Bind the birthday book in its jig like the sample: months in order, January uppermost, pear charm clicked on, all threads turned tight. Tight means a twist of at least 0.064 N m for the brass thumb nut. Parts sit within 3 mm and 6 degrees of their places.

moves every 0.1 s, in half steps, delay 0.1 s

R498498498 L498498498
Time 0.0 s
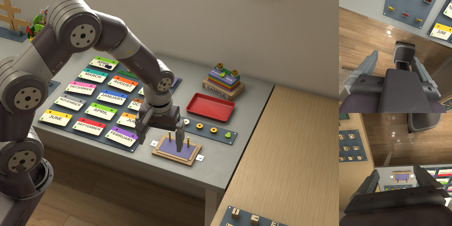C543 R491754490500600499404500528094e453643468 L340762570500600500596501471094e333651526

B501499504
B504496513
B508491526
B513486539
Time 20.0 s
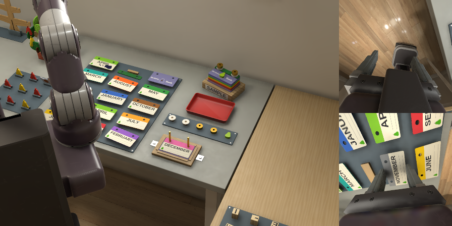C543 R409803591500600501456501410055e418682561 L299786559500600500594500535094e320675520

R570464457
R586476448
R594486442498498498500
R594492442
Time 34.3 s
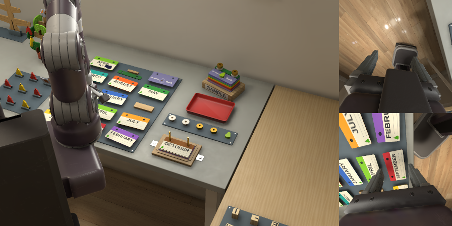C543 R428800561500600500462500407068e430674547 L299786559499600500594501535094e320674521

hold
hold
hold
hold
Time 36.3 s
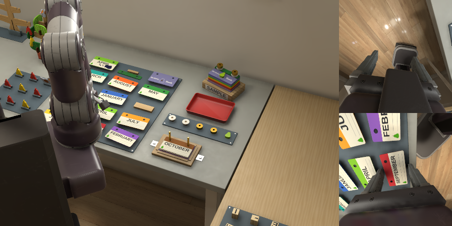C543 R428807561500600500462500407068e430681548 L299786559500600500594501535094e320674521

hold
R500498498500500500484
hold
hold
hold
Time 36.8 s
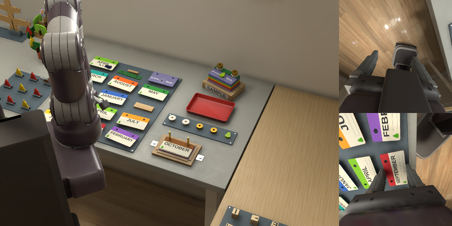C543 R428807561500600500462500407055e429681548 L299786559500600500594501535094e320674521

R502492500
R502482498500500500495
R514468493
R539456486
R567458475
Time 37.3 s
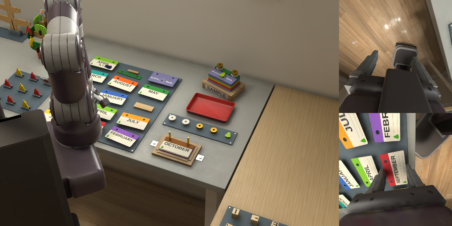C543 R430803561500600500462500407055e433676543 L299786559500600500594500535094e320674521

R589468468
R602480462
R608486460498502498500
R610490458498502496500
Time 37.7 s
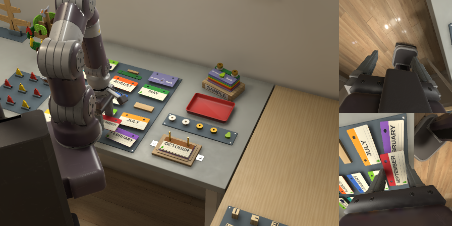C543 R448796554499600500462500407055e445671535 L300786559500600500594500535094e320674521

R608490458e567490483
R608490458500502496500
R608490458
R608494456498502498500
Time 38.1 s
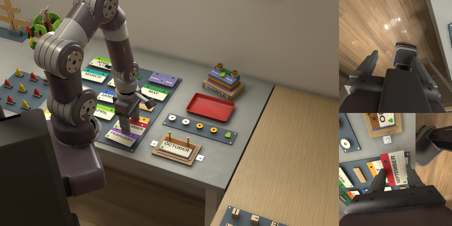C543 R472794546499600501461501408055e459670530 L300786559500600500594500535094e319673522

R608496456
R604500460498502498500
R596502464
R577502469
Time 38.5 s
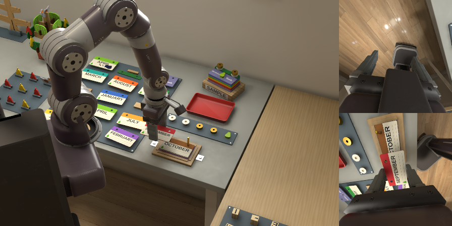C543 R491794539499600501460500408055e470672525 L300786559500600500594500535094e319673522

R553500478
R529500487
R514500493
hold
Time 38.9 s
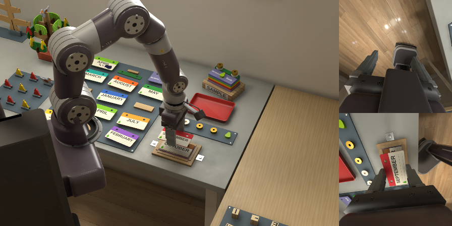C543 R500795536499600500460500408055e474674523 L300786559499600500594501535094e319673522

hold
hold
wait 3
R498498500500502500500
R498500502
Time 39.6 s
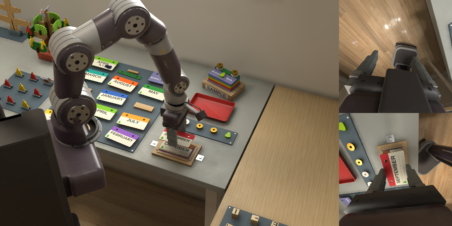C543 R501795536500600500459500409055e474674523 L300786559499600500594501535094e319673522

R498504502
R498508500
R498512498
R500518498
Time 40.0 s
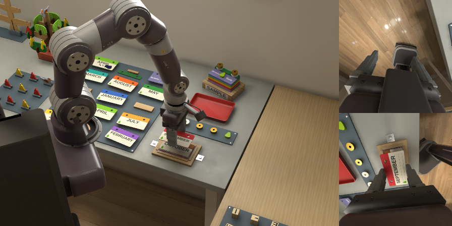C543 R501796536500600500459500409055e475675524 L300786559499600500594501535094e319673522

R500528498
R500536498
R500532498
R500524498
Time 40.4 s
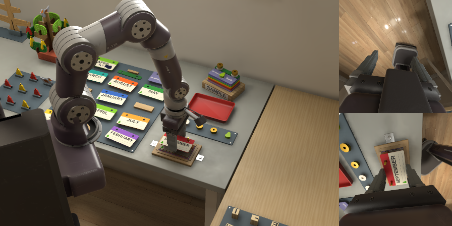C543 R501803536499600500459500409055e479680526 L300786559499600500594501535094e319673522

R498512498
R498504498500500498513
hold
hold
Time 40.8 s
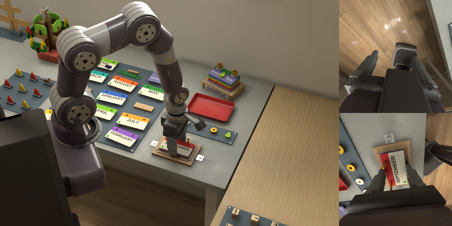C543 R501805536500600500459500409068e480682526 L300786559499600500594501535094e319673522

hold
hold
R500488498
R498472500
R494450508
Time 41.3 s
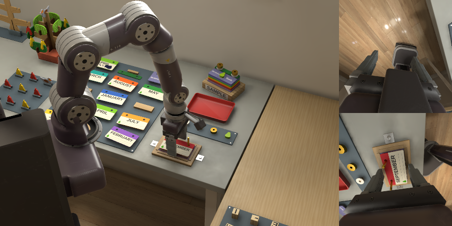C543 R500802536500600500459500409068e478680526 L300786559499600500594501535094e319673522

R485438521
R468450549500502502500
R453474574
R444492590502502502500
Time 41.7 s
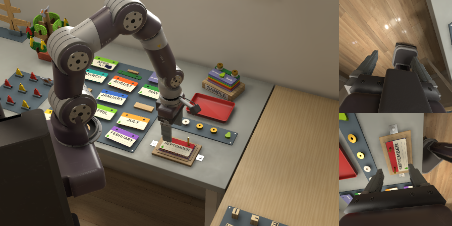C543 R495793545500600499458500409068e470673529 L300786559499600500594501535094e319673522

R442502594
R442506592502502500500
R442508594
R442508594502502502500
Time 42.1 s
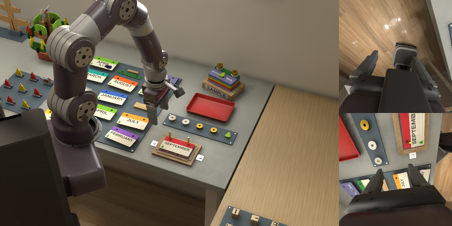C543 R483794565501600499457500410068e463674540 L300786559499600500594501535094e319673522

R442508594502504502500
R442510594
R440510594502502502500
R440510592502502502500
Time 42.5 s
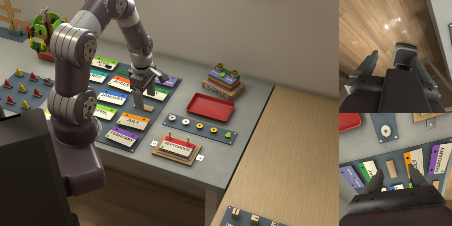C543 R472797584501600499455499411068e456679552 L300786559499600500594501535094e319673522

R442508592
R442510592502502502500
R444510590
R447508584502502500500
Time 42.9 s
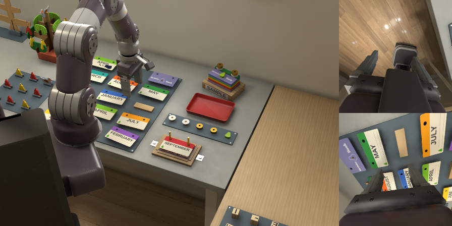C543 R460799603500600499454499411068e449686563 L300786559499600500594501535094e319673522

R453506574
R466506553
R479504531502502502500
R489500516
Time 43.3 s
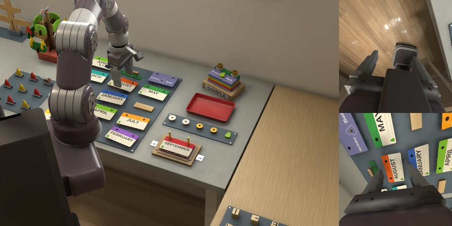C543 R453800615501600499453499412068e445691569 L300786559499600500594501535094e319673522

R494500508
hold
hold
hold
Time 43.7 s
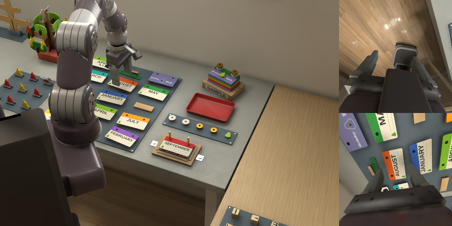C543 R452801616500600500453500412068e445692569 L300786559499600500594501535094e319673522

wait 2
R500510498
R500522500
R500530500
R500526500
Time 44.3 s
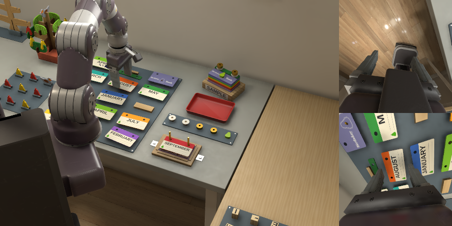C543 R452805617500600500453500412068e445695571 L300786559499600500594501535094e319673522

R500518498
R500508498
hold
hold
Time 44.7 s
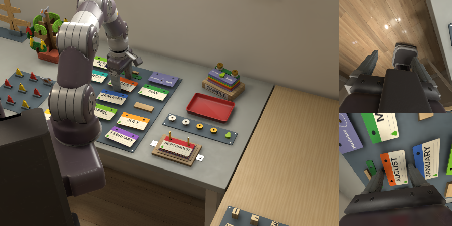C543 R452808617500600500453500412068e445697572 L300786559499600500594501535094e319673522

R500498496502500500484
hold
hold
hold
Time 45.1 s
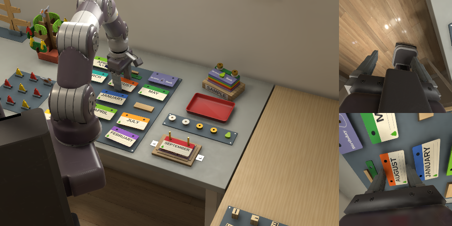C543 R452808616500600500453500412055e445697571 L300786559499600500594501535094e319673522

R500496498
R500484498500500500495
R502470494
R515458473
R530454445
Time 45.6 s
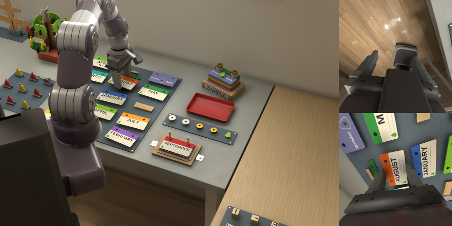C543 R453803614500600501453500412055e446692569 L300786559500600500594501535094e319673522

R545462422500498500500
R556474406498496500500
R560484398
R560490398498498498500
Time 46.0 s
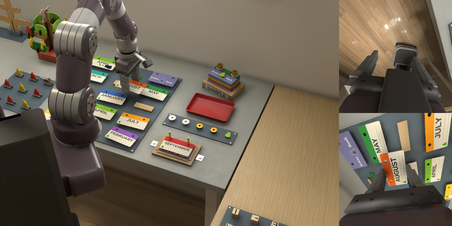C543 R464797597499600501454500411055e452682558 L300786559500600500594501535094e319673522

R560492398498496498500
R560490396
R560490396
R560490396498498498500
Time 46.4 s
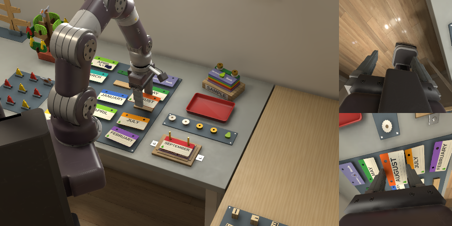C543 R478795573499600501456501410055e460676546 L300786559500600500594500535094e319673522

R560492396498496498500
R560494396
R560496396
R560498396498498498500
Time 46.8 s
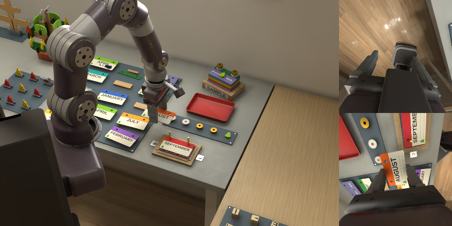C543 R489794555499600501458501409055e467673534 L300786559500600500594500535094e319673522

R558500402
R552502412498498498500
R539502436
R524502457498498500500
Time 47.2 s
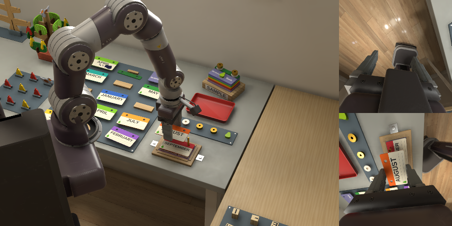C543 R499794538500600501459501409055e473673525 L300786559500600500594500535094e319673522

R513500477
hold
R502498496
hold
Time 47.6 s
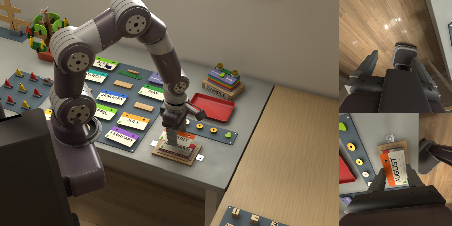C543 R501794535500600500460500409055e475673523 L300786559499600500594501535094e319673522

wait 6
R498500500
R496502502
R496508502
R498514500
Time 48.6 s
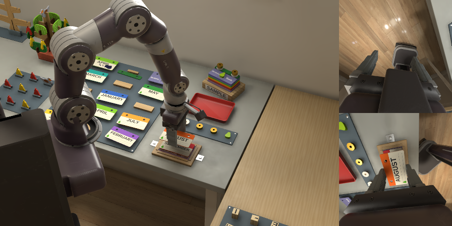C543 R500795536500600500460500409055e475674524 L300786559499600500594501535094e319673522

R500524498
R500532498
R500534498
R500532498
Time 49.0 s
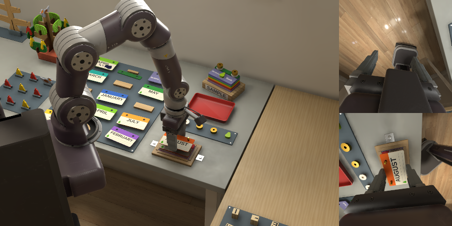C543 R500802536499600500460500409055e479679525 L300786559499600500594501535094e319673522

R500520498
R498508498500500498513
hold
hold
